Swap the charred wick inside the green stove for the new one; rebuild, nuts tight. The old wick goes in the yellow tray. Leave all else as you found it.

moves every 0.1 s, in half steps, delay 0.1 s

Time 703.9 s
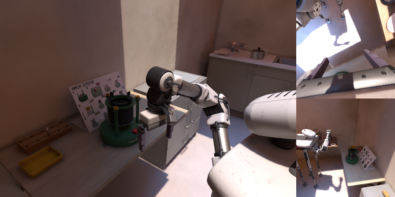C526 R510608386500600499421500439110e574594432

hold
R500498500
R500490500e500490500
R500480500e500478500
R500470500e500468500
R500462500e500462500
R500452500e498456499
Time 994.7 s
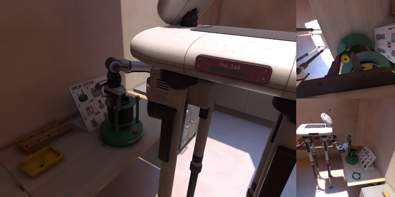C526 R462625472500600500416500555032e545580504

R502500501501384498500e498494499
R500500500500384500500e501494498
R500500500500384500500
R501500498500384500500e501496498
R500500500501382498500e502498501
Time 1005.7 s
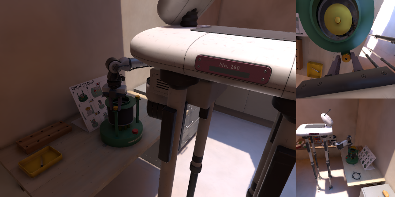C526 R462625472500600500600500499032e548565500

R499500502501376498500e492548516
R500500500500376500500
R500500500500376500500
R500502500500376500500
R500502500501376498500e498510503
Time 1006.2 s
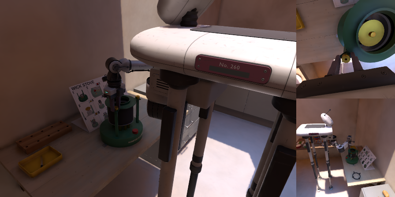C526 R462625472500600500545500589032e546577504

R500500500500374500500
R500498500500374500500e503496499
R500500500500376500500e501494498
R500500500503376499500
R500500500500376500500e500498500
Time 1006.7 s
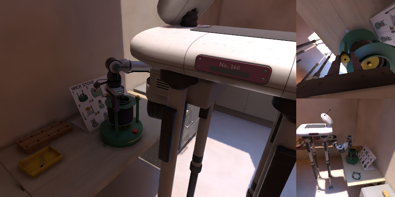C526 R462625472500600500438500579032e545579504

R500500500500376500500
R500500500500376500500e504490498
R500502500501374498500e500494500
R500500500501376498500e496506502
R500500500500376500500e500500500
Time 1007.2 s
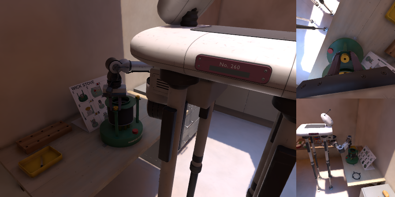C526 R462625472500600500402500478032e545579504

R500500500500376500500
R500500500501376498500e503488499
R500500500501376498500e500494500
R500498500501384498468
R500500500500424500500
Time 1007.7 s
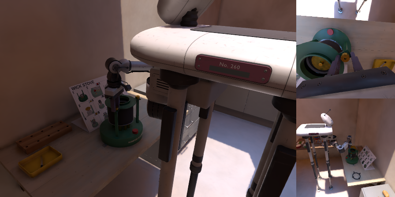C526 R462625472500600500477500403032e545578504

hold
R500500500500496500500
hold
hold
hold
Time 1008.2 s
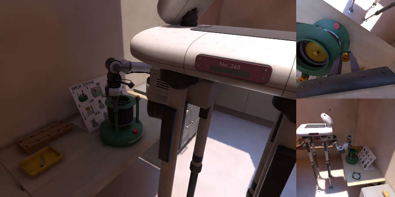C526 R462625472500600500510500401023e545582505

hold
R500500500500550500500
R500500500500600500500
R500500500499622502500e512452489
R500500500499622502500
R501500498499624502500
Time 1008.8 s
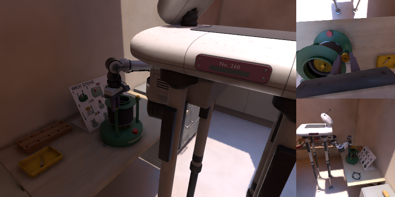C526 R462625472500600500446500416023e546576504

R499500497499624502500
R499500497499624502500
R498500496499624502500
R498500496499624502500
R498500496499624502500e502476489
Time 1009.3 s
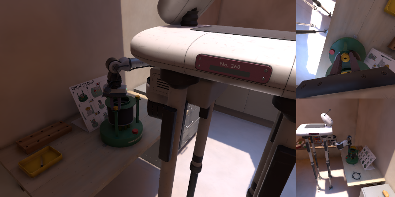C526 R463625472501600500401501512023e548563500

R495500497501624503500e502484494
R495500497501624503500e502502501
R495500497501624503500e499500502
R494500498501624503500e500510504
R494500498501624503500e498498499
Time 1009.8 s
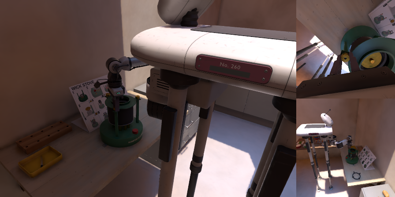C526 R463625472501600500468501595023e548559498

R493500500501624503500e499506502
R493500500502624504500e498496499
R493500500503620502500e497508505
R492500502502592501500
R493500503502560501500
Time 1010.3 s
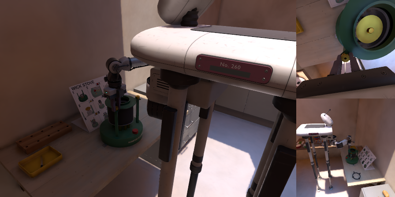C526 R463625472501600499569500572023e548560499

R493500503502544501500
R493500503502540501500e500508504
R493500503502540501500e500524512
R495500504502540501500
R495500504502540501500
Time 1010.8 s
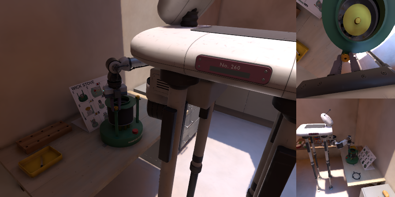C526 R463625471501600499592500539023e548561499

R495500504502540501500
R495500504502540501500e500488496
R495500504502542501500e500508504
R495500504502542501500e498524511
R495500504502538501500
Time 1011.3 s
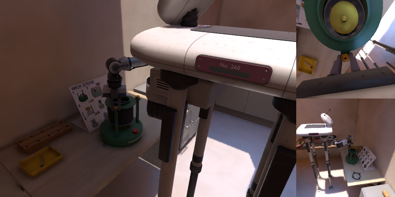C526 R463625471501600499600500503023e548559498

R497500505502530501500
R500500500500494500500
hold
hold
hold
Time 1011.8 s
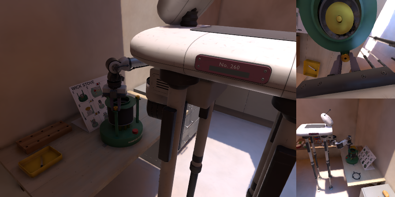C526 R463625471500600499600499495023e548561499

hold
R499498502500520500500
R496496502502538501500
R496496502502532501500
hold
hold
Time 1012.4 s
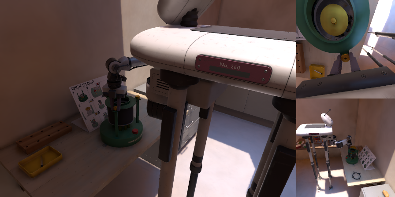C526 R462625472500600500598500479023e548559498

R500500500500500500500
hold
hold
hold
R500500500500500500513
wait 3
R500498500500500500488
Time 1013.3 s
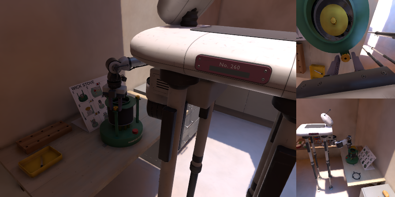C526 R462625472500600500598500479036e548558498

R497480501500502500500
R498460503500504500500e504502500
R508446521e515524503
R521446545e534526496
R536458578500500500500e553522484
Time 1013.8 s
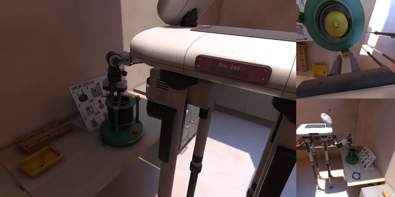C526 R463616474500600500597500477024e549560498

R549476605e564508470
R558494620e565512468
R561506627e554522475
R559518626e541532484
R558526625e531534489
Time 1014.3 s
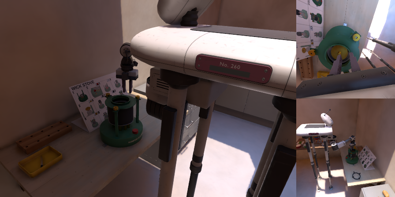C526 R477613503500600499597500477024e564565492

R558532625503510499500e521530492
R557538622503522499500
R555544621503548499500
R555548621502572501500
R555554618500588500500
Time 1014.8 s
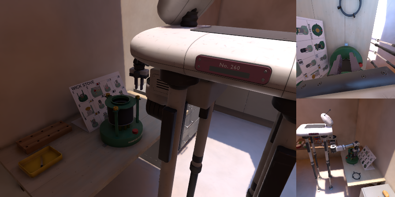C526 R491622535500600499589500454024e570572491

R553562614501594498500
R550570611503596499500
R548578607503598499500e475542524
R543590599503598499500
R538602589503594499500
